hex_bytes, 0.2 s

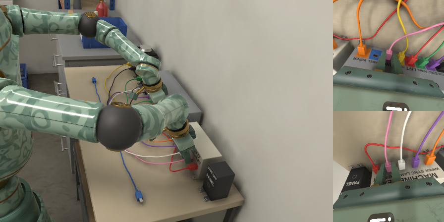R 146 653 743, 34 93 12, -35 1 94, 16. L 58 650 986, 31 94 12, -36 0 93, 16. Base. Camera 705, 7 54 84, 99 -12 0

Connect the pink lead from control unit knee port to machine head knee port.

8637FF7CF7FE83D7F8FFF8727FE7D57FE8637FCFFF80A800803
